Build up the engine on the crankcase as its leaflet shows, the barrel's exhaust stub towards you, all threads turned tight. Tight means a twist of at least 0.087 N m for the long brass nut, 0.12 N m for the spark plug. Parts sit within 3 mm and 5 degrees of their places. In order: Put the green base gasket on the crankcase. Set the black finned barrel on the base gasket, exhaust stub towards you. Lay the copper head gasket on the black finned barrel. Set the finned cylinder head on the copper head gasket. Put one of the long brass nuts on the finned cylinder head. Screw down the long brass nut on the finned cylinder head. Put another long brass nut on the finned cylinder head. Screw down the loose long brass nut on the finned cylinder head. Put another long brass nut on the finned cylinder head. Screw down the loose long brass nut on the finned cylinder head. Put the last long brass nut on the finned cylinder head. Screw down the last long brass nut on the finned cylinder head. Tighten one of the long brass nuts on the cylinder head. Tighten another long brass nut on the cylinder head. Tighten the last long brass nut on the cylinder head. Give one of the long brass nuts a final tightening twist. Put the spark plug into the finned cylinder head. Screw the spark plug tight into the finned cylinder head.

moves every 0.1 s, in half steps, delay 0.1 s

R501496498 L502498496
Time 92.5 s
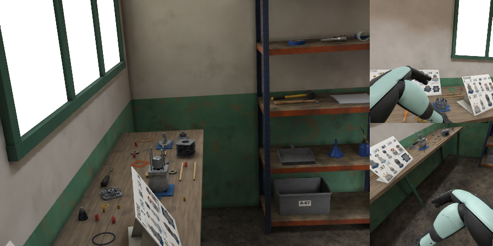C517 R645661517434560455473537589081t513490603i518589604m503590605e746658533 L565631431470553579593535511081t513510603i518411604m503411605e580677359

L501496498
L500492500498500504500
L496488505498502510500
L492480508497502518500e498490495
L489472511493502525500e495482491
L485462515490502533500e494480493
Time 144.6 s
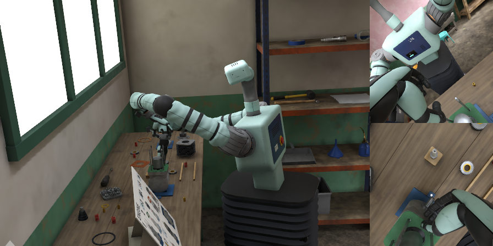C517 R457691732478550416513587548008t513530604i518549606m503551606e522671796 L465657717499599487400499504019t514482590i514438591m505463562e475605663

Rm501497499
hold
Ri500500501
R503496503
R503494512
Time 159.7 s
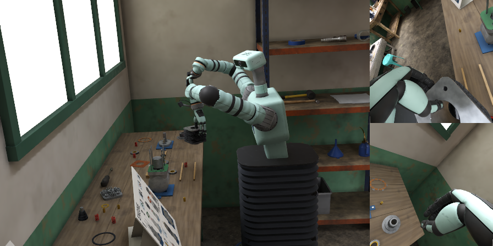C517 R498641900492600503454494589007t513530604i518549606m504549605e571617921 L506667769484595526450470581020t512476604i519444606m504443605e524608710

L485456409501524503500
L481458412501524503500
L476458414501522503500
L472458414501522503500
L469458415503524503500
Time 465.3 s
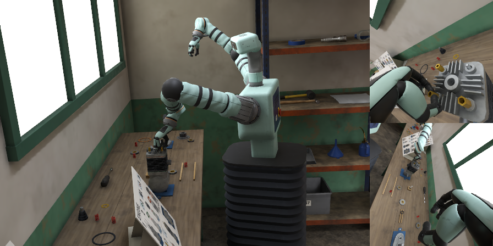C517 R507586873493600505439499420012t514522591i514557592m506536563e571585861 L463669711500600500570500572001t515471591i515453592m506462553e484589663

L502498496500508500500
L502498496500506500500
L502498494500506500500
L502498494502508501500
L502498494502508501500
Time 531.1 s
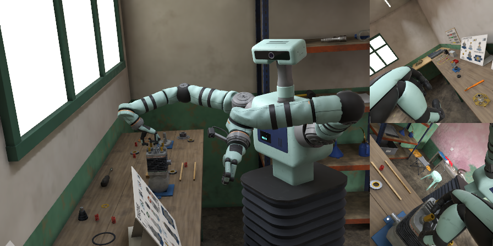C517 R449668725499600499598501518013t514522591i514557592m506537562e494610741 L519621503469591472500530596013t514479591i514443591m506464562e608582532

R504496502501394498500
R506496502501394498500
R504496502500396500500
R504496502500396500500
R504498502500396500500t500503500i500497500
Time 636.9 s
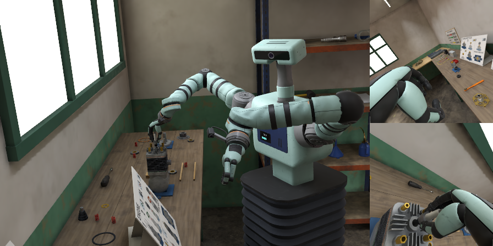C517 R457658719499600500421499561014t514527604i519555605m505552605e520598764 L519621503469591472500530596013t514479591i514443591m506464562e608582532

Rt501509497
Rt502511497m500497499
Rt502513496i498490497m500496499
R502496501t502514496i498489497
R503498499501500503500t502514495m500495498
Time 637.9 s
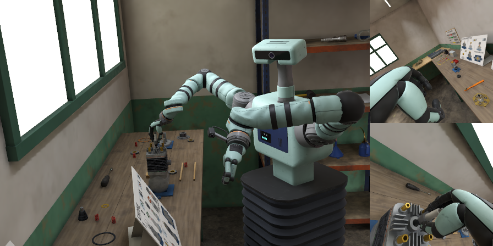C517 R457659718494600505421493560014t513527604i519555606m505552605e518598763 L519621503469591472500530596013t514479591i514443591m506464562e608582532

R502508501t501511497i499490497m500497499
R502508501i499491497
R502506501
R502504501t502511497
Rt502510497m500498499
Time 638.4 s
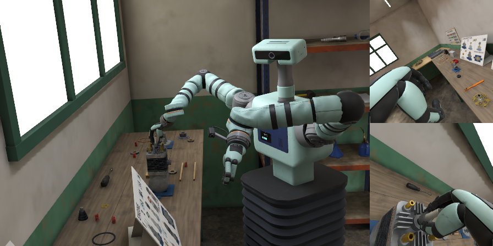C517 R457662718493600505421491560014t513527604i520555605m506553605e517599762 L519621503469591472500530596013t514479591i514443591m506464562e608582532

Rm500497499
Rt502511496m500496498
Rt502510497
Rt503512496i499490497m500495498
R502496501t502510497m500496499
R504490502t503511497
R504480502
R506470502i498489497m500496498
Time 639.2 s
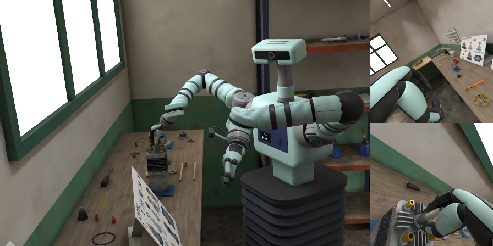C517 R457662718493600505421492560014t513527604i520555605m506553605e518599763 L519621503469591472500530596013t514479591i514443591m506464562e608582532

R507466503t502513496
R507474503t500510497i499495499m499496498
R506484502t499506498
Rt499502499i500496499m500499500
Rt500499500m500501501
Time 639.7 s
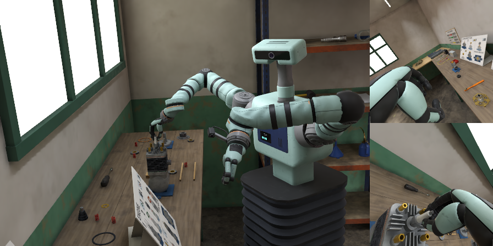C517 R458657719493600505421491560004t513533603i519552605m505547603e520598764 L519621503469591472500530596013t514479591i514443591m506464562e608582532

Rt500497501i500497499
Rt501497501i500498499m500502501
Rt501497501m500502501
R503496499t500498501i500499500
R500500496506500502500t499496501i500501500m500503501
R497506492512500503500
R498512495512498503500
R497514497510498502500
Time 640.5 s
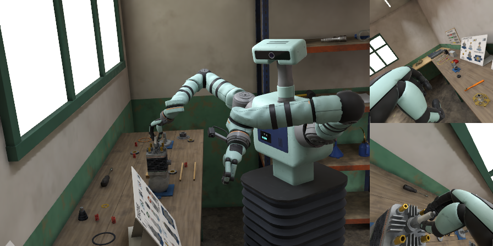C517 R457658719492599509421488560012t513528604i520552605m505551605e517598762 L519621503469591472500530596013t514479591i514443591m506464562e608582532

R501512498
R502510501
R501510503
R501512503
R501512503t501501500i500499500m501499500
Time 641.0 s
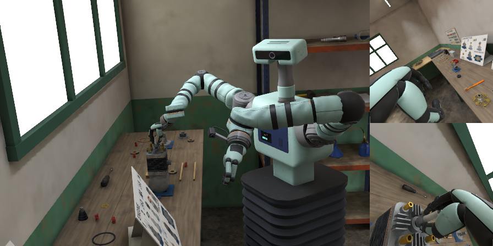C517 R457661718491599514421484559015t512525605i520553605m505553605e515599761 L520621502469591472500530596013t514479591i514443591m506464562e608582532

hold
R499506502
Rt501503500i499497500
hold
Rt502504499i499497500
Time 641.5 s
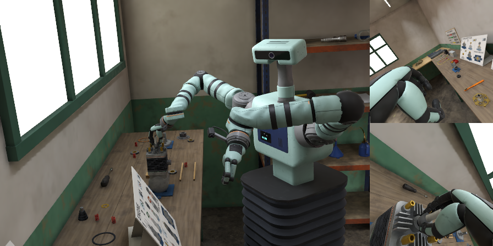C517 R456663718491599514420485559017t512524605i520553605m506553605e514600761 L519621503469591472500530596013t514479591i514443591m506464562e608582532

Rt502505499
R502498501493502495500
R503498499484504491500i500496499
R503498499481504490500t502506499m500498500
R503496499482510490500
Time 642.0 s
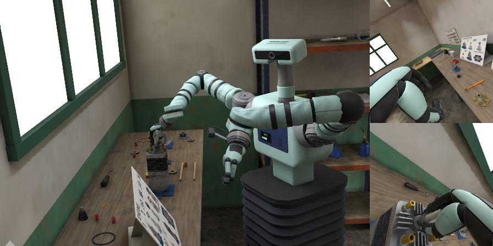C517 R456663718494600508421491561016t512525605i520554606m506553606e515599761 L519621503469591472500530596013t514479591i514443591m506464562e608582532

R503498499490548493500m499497499e471494477
R502498496494588498500i499495498
R501496494500606500500t502506498m499497499
R500498496502610501500i499494498
R501496498500608500500t503506498m500497499
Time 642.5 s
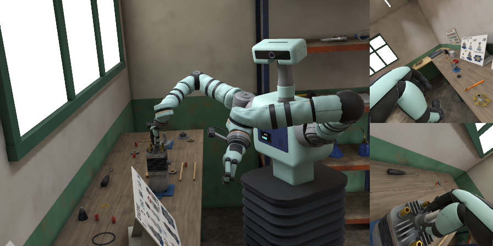C517 R457663718500600500466500594015t512526605i521554606m505553606e507599754 L519621503469591472500530595013t514479591i514443591m506464562e608582532

R501496498500608500500
R501498498502610501500i498494498e465504455
R500496500502610501500i498493498
R498496499500608500500
R499498502499608502500t504507498
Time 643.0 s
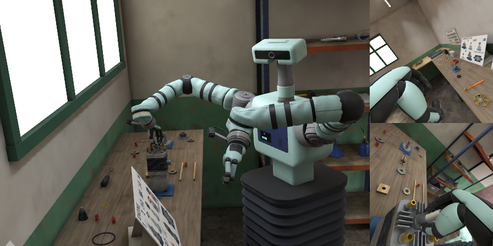C517 R456663718500600500565500576015t512525604i520553605m505552606e497601742 L519621503469591472500530596013t514479591i514443591m506464562e608582532

R499496502499610502500m501497498
R501498503500610500500i498492498
R500498504500608500500t503507499
R502498505499608502500
R502498505499610502500i499491497
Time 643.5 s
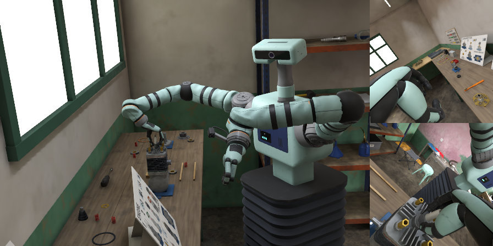C517 R456663718500600500598500483015t513525604i520554606m506552605e498610747 L519621502469591472500530596013t514479591i514443591m506464562e608582532

R501498507499610502500
R504498506499610502500m500498500
R504496506497610501500t503508498
R504496506497610501500t503509498m499498500
R507496505497604501500t504509498
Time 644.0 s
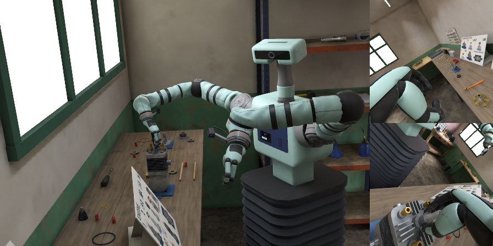C517 R456663718500600501535501406015t512525605i520553605m506552605e513608762 L519621502469591472500529596013t514479591i514443591m506464562e608582532

R507492505497564501500i498491498
R506488502497522501500
hold
Rt505509497
Rm500496498
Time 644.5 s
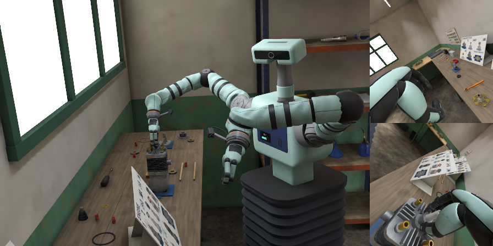C517 R456663718500600500486500401015t512526605i520554606m505553606e522598765 L519621503469591472500530596013t514479591i514443591m506464562e608582532

Ri499489496
Rt504507497i499491496m501498498
R506494501500496500500t504501498i499497497m501505499
R506496501500492500500t504495499i499504498m501511499
R506494501500488500500t504493499i499505498m500512499
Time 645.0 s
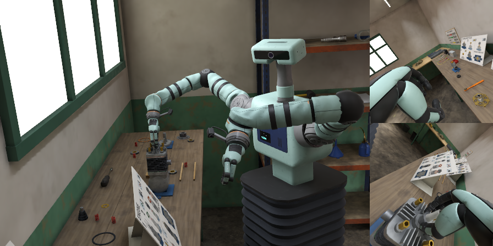C517 R456663718500600499488500401017t513525604i520554605m506555605e522599765 L519621503469591472500530596013t514479591i514443591m506464562e608582532

R504492500502488501500t502492500i499506499m500509500
R503494499502490501500t498493501i500506501m500503501
R500498500500482500500t497495501i501506502m500500501
R498498499500448500500t497497501
R498498499500414500500
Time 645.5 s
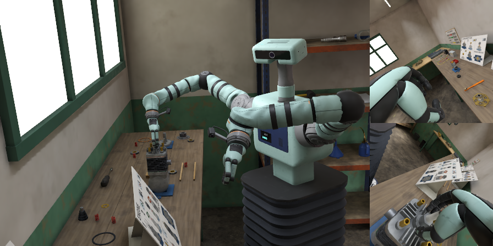C517 R456662719500600500506500400036t514515604i520563605m506565605e520601765 L519621503469591472500530596013t514479591i514443591m506464562e608582532

R501498498501400498500
R501498498501398498500t499500500
R502496496502398501500
R502494494502396501500
R504494495503396499500
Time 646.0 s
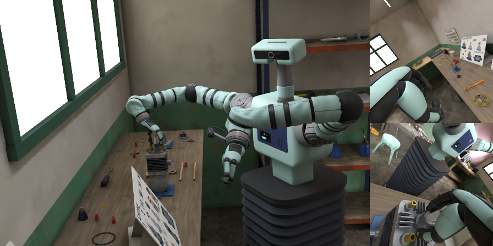C517 R455662719500600499585500447037t513515604i520564605m506564605e503614754 L519621503469591472500530595013t514479591i514443591m506464562e608582532

R504496495503396499500
R504496495502396501500
R503496497502396501500
R504496500503396499500e494454473
R504496500503396499500
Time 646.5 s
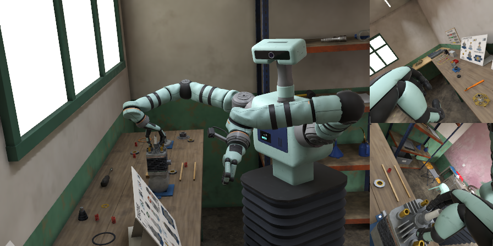C517 R456662717500600500591500542037t513515604i520564605m506564605e496606743 L519621503469591472500530596013t514479591i514443591m506464562e608582532

R504496500500396500500
R504496500500398500500
R504496500500398500500
R504496500500398500500
R504498502500400500500
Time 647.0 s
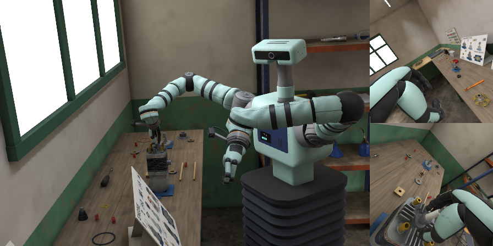C517 R456662717500600500512500599037t513515604i520564605m506564605e500598745 L519621503469591472500530596013t514479591i514443591m506464562e608582532

R504498502500400500500t500503500i500497500m500497500
R506496502500398500500t500508500i500491500m500492500
R506496502500398500500t500507500i500493500m500493500
R503498503498400499500t501508499i499496499m499497499
R503496503498408499500t500501500i500497500m499500500
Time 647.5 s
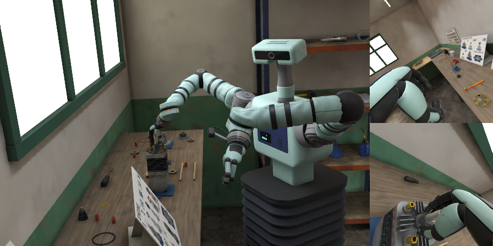C517 R457662717500600501423500564025t513521604i520557606m506558605e514598760 L519621503469591472500530596013t514479591i514443591m506464562e608582532

R504496502497442501500t500503500i500499500
R502498501t500502500i500501500m500501500
R500500500t500503500
R501500498500508500500t500504499i499495499m500497499
R503498499500548500500t501513496i499490498m500492498
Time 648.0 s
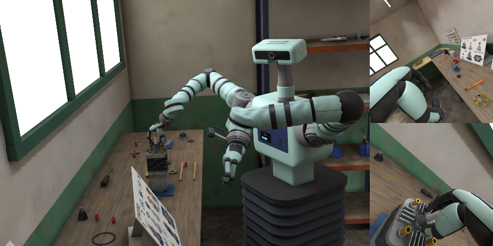C517 R457663718500600500406500534022t513525604i520558605m505559605e524598766 L519621503469591472500530596013t514479591i514443591m506464562e608582532

R502498501500590500500t502521491i499486496m500488496
R500498500500606500500t503522491i498487496m500488496
R501496498500610500500t503522491i498486496e425492435
R501496498502610501500
R502496501502610501500
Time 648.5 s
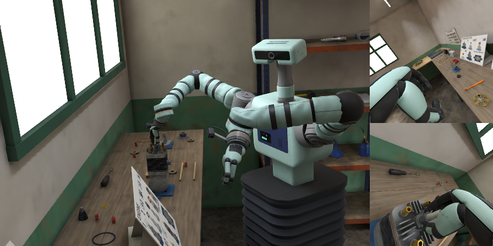C517 R456663717500600499465501594014t512528603i520555605m505555604e509598755 L519621502469591472500530596013t514479591i514443591m506464562e608582532

R502496501502610501500
R502498501502610501500
R502498501500608500500
R502498501500608500500t504520492m500492497
R504498502500608500500
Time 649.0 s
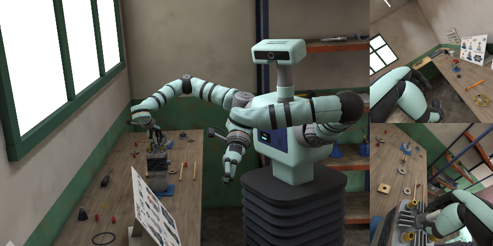C517 R456663717500600500565500576014t512528603i521554605m505555604e497600743 L519621503469591472500530596013t514479591i514443591m506464562e608582532

R504498502499606502500t504519492i497488495m500493497
R504498502501606503500t503518493i497488496
R504498502500608500500m500494498
R504498502500608500500t502520492m500493498
R506498502499608502500t502521491i498487495
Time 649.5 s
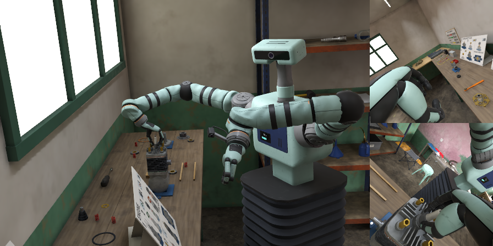C517 R455663718501600500598499482015t514527604i520555605m505554604e497608745 L519621503469591472500530595013t514479591i514443591m506464562e608582532

R506498502499608502500
R506498502499608502500
R506498501498608504500
R504498500498600504500
R504496500499562502500
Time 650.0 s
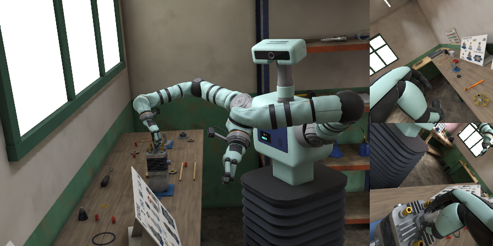C517 R456663719501600500535500406014t513527603i520554605m505554604e511609760 L519621503469591472500530596013t514479591i514443591m506464562e608582532

hold
R502498496499502502500t505522491m499492496
hold
hold
R503496497499494502500t503517494i498490497m500495498
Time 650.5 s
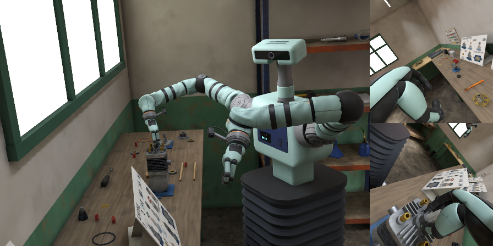C517 R456663719501600500517500402014t513527603i520554605m504554604e516605764 L519621503469591472500530595013t514479591i514443591m506464562e608582532

R503496497499490502500t501506498i499497499m500498499
R503496497502488501500t500499500i500501500m501501500
R503494497502488501500i500501500m500502500
R503494499500488500500t499499500i500502500m500502500
R503496499500482500500t499499500i500502500m500503500
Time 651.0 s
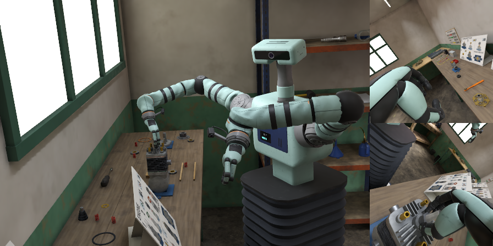C517 R456663718501600500526500404018t514525604i520556605m505555604e515606763 L519621503469591472500530595013t514479591i514443591m506464562e608582532

R503496499500448500500t499493500i500506500m500506500
R501498498499410502500t499489500i500507500m501509501
R499498497500396500500t500491500m501507501e436520442
R500498496503394499500m501503501
R502496494502392501500
